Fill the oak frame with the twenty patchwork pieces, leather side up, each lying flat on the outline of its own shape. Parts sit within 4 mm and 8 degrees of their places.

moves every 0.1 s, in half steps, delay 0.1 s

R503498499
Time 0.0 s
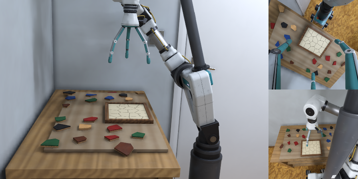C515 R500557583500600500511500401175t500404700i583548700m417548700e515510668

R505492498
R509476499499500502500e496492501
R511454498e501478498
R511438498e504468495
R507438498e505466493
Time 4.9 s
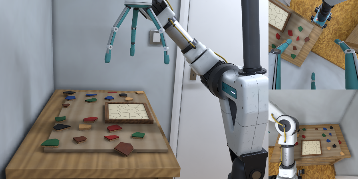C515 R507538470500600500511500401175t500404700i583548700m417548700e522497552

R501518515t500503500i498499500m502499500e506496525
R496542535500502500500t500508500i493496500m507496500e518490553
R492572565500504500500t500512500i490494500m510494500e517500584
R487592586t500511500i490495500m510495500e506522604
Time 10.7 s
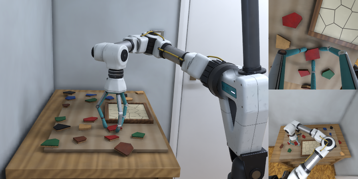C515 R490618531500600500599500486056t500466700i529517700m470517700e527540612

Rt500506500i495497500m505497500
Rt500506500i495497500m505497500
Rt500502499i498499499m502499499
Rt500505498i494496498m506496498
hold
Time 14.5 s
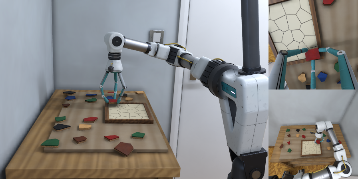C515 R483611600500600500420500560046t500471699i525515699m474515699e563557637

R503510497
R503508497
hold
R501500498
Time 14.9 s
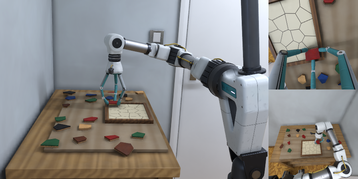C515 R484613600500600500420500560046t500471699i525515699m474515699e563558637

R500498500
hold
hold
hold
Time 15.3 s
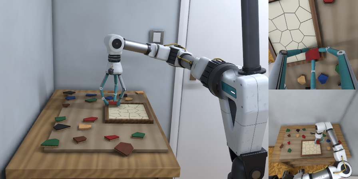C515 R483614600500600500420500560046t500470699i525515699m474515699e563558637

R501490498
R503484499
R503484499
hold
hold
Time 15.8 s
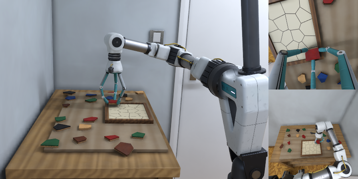C515 R483612600500600500420500560046t500470699i525515699m474515699e563558637

hold
R503498497
R505500498
R505504498
R505508498
R503506497
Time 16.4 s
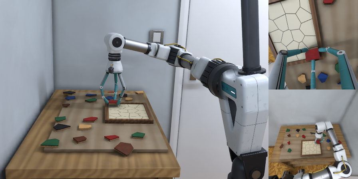C515 R484613600500600500420500560046t500470699i525515699m474515699e563558637

hold
R501498498
R500498500
hold
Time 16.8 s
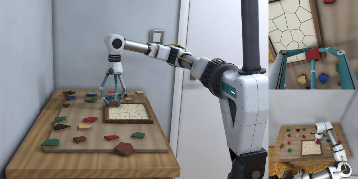C515 R484614600500600500420500560046t500470699i525515699m474515699e563558637

R500498500
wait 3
Rt500502500i498498500m503498500
Rt500501500i500500501m500500501
Rt500499500i501501500m499500500
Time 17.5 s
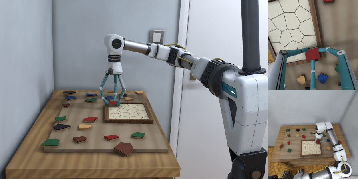C515 R483614600500600500420500560047t500470699i525515699m474515699e563558637

Rt500498500m498501500
Rt500498499i502501499m498501499
Rt500498500m498501500
Ri502501500
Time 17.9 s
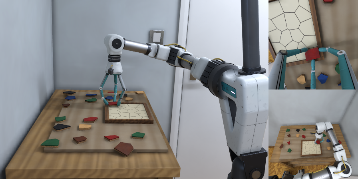C515 R483614600500600500420500560051t500468699i527516699m473516699e563558637

hold
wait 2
R503478499t500505500i496498500m504498500
R502460501500502500500
R501450522500512500500t500505500i496498500m504497500
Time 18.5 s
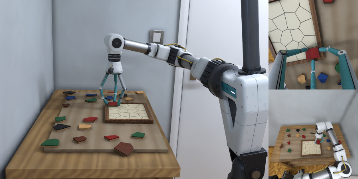C515 R483612601500600500420500560048t500470699i526515699m473515700e563558637

R500456549500524500500t500504500i497498500m504498500
R497470588500538500500t500508498i491495498m510494497
R493486616500550500500t500501500i499499500m502499500
R494494633500558500500i501500501
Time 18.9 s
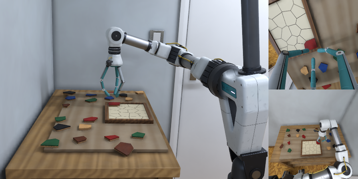C515 R483605611500600500431501572031t500477698i519511698m482511698e564557637

R494498638502560501500
R494496638502560501500
R494496638502560501500
R494496638502560501500
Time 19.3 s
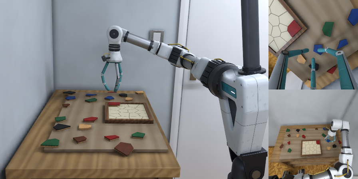C515 R481605636500600499462501593038t500475699i522513699m479512699e567559638

R494498638502560501500
R494502638504560501500
R492508633504558501500
R494524613504550501500
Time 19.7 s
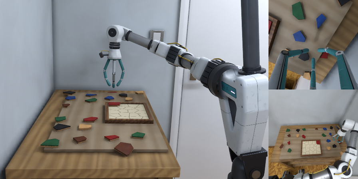C515 R479606661500600498499502600038t500475699i522513700m479512699e563557637

R496538583504538501500
R500542549504522499500
R500534519
R501518503502502501500
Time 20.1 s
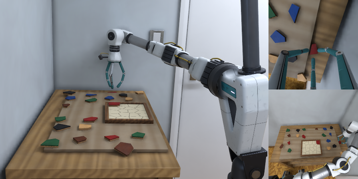C515 R479613676500600499521501598038t500475699i522513700m479512699e557556635

hold
hold
hold
hold
hold
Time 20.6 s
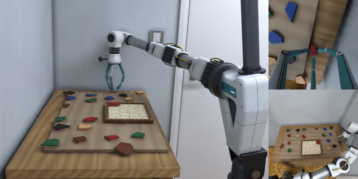C515 R478615676500600500521500598038t500475699i522513700m479512699e558557635

R504498495
hold
hold
hold
R501498503511500498500
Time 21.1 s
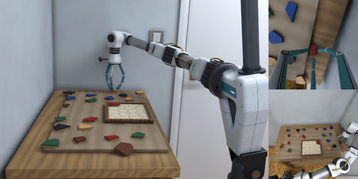C515 R478615676500600500521500598038t500475699i522513700m479512699e558557635

R504500508525500496500
R502502511534500495500
R504502512532500492500
R504508508523500495500
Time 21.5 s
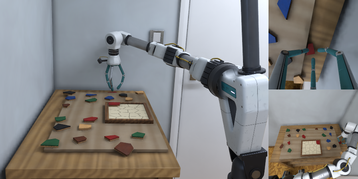C515 R479616679503599514521486597038t500475699i522513700m479512699e560558636

R503512503
R504512499
R504506499
R501502504
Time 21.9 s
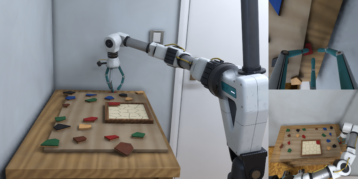C515 R479618681504598521520478595038t500475699i522513700m479512699e561558636

R502500513
R500500519
R502498520
R502496513
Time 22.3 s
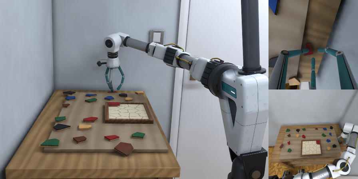C515 R479618683504598521520479596037t500475699i522513700m479512699e560558636

R502492505
R503486499t500499501
R501482496
R501484496
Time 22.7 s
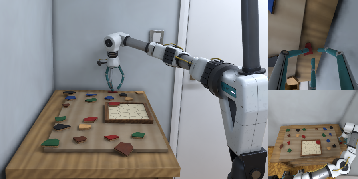C515 R479617685504598521520479596038t500474700i522513700m479512699e559558635

hold
hold
hold
R505498491489500502500t500498499i502501500m498501500
R505498487479500505500
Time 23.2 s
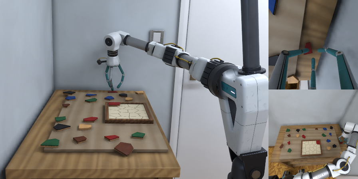C515 R478616684504598521520479596038t500474700i522513700m479512699e559557635

R508500484470500506500t500499500i501501500m498501500
R508504484472500507500
R507514487479500505500
R505522493
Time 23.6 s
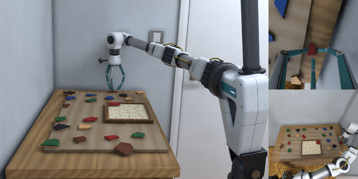C515 R479617681501600504521496598042t500473700i524514700m476514699e557558635

R504522495
R503514497
R503506497
R503500497
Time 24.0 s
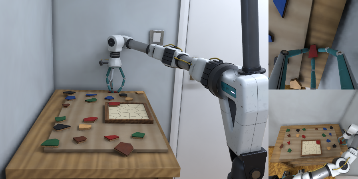C515 R479621680500600502521498598042t500473700i524514700m476514699e558559635

hold
hold
Rt500503500i497499500m502499500
Rt500506500i496497500m504498500
Ri496497500m504498500
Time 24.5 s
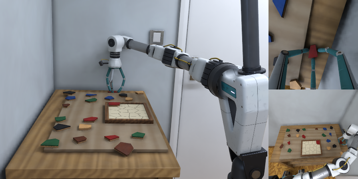C515 R479621680500600502521498598039t500475700i522513700m477513699e558559635

Rt500506500i496497500m504498500
Rt500506500i495498500m504497500
Rt500501500i499499500m501499500
Rt500504498i494496498m506496498
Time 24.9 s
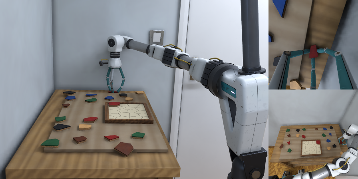C515 R479621680500600502521498598031t500480700i519512700m481511700e558559635

hold
R503492497t500505498m505497498
R503474497
R505454493500504500500
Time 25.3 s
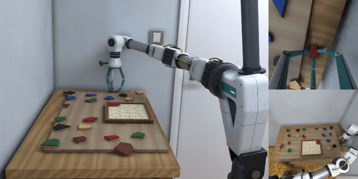C515 R479621681500600502521498598030t500480699i519511700m481511699e558559635

R514440473500516500500t500504499i495496498
R526438450500534500500
R544438418500556500500
R555444392500576500500
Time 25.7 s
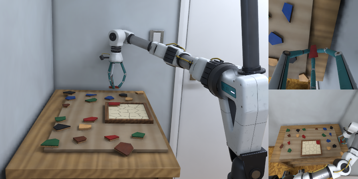C515 R481611675500600502534498594030t500480699i519511700m481511699e560558636

R562462378497586501500
R564480372497592501500
R564494372496592501500
R563498369496592499500
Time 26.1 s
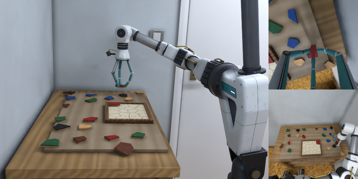C515 R492605654499600502577499564030t500480699i519511700m481511699e575561640

R563498369496592499500e547522506
R565498370496592499500
R564498372496592501500
R562496371496592501500
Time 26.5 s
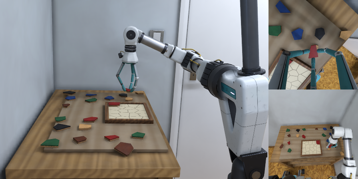C515 R503605632500600502599500513030t500480699i519511700m481511699e584565641

R564498372496592499500
R561500373496590499500i495495498m505498499
R552510393496576499500
R540518416496558499500
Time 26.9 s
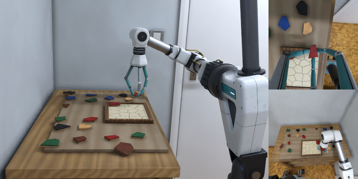C515 R514606610499600501591501458030t500480699i519511700m481511699e589566641

R524526449497534497500
R510528476
R505520493498504499500
hold
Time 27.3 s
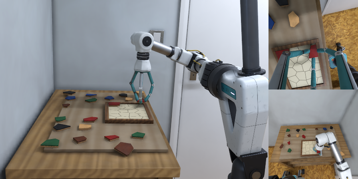C515 R517610601501600500581500441030t500480699i519511699m482512699e591566641

hold
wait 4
R501498498
hold
hold
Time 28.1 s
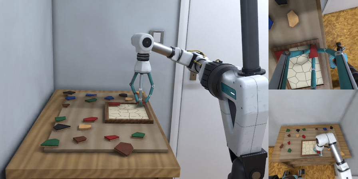C515 R517611601500600500581500441030t500480699i519511699m482512699e592566641

hold
R501498498500502500500
R499500497498504499500
R499504497
R501508498
R503508497500502500500i494496498m504496498
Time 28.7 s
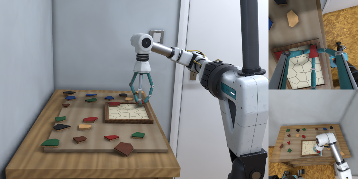C515 R517612601501600499580499439030t500480699i519511699m482512699e591566641

R503508497
hold
R503502499
hold
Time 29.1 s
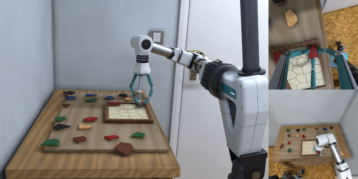C515 R517614601501600499579499439030t500479699i519511699m481511699e592566641

R504498501
hold
hold
hold
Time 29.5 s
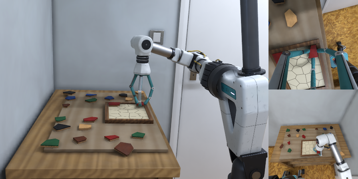C515 R517614602501600499579499439030t500479699i519511699m481511699e593566641

Rt500503500i496497499m504498500
Rt500501500i499499500m501499500
Rt500500499i501500500m499500500
Rt500499500i501501500m499501500
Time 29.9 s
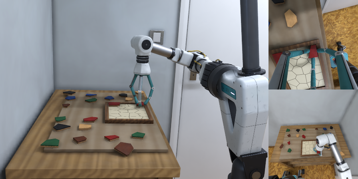C515 R517614602501600499579499439031t500479700i519511700m481511699e593566641

Rt500498500i502501500m498501500
Rt500498500i502501500
hold
Rm500500499
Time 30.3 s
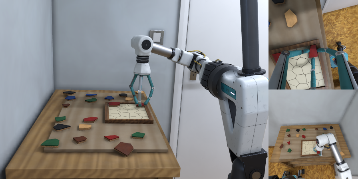C515 R517614602501600499579499439036t500476699i521512700m479512699e593566641

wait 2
R503478497t500499500i501501500m499501500
R500460494
R494450475502506501500t500498500
R486456449503514499500m499501501
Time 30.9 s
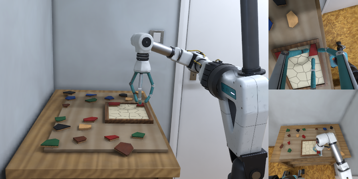C515 R517610601501600499579499439038t500475699i523513700m478512699e592566641

R477472414501522498500
R468486385500530500500
R463494368500534500500
R463496364500536500500
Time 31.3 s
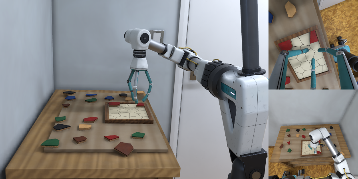C515 R512605586501600500569499428040t500474699i523513700m477513699e578563640

R463498364500536500500e377476465
R462498366499536502500
R464496367499536502500
R464498367499536502500
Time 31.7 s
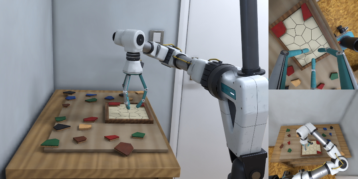C515 R505605562501600500552500414040t500474699i523513700m477513699e554558634

R464498367500536500500
R463498364500536500500e389478419
R463498364499536502500e398474411
R463498364499536502500
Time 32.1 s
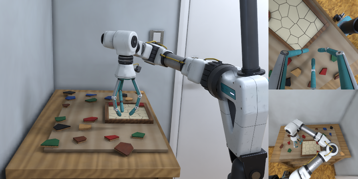C515 R498605538501600501531500405040t500474699i523513700m477513699e531554619

R464498367499536502500
R465500371497536501500
R469518389497530501500
R479534416499522502500
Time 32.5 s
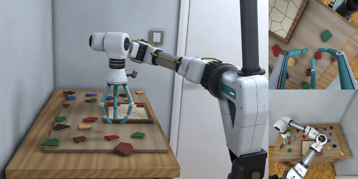C515 R491606514501600500509500400040t500474699i523513700m477513699e514549600

R487542451499512502500
R497534478
R501520496
hold
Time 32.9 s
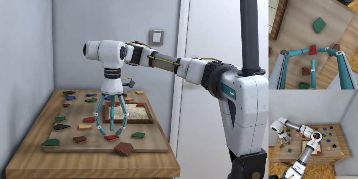C515 R488613506500600500502500400040t500474699i523513700m477513699e508551591

hold
hold
R503510499
R503522499500502500500
R502524501
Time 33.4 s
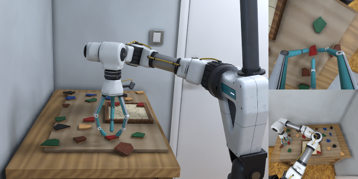C515 R488614506500600500502500400040t500474699i523513700m477513699e508552591

R500516500
hold
hold
hold
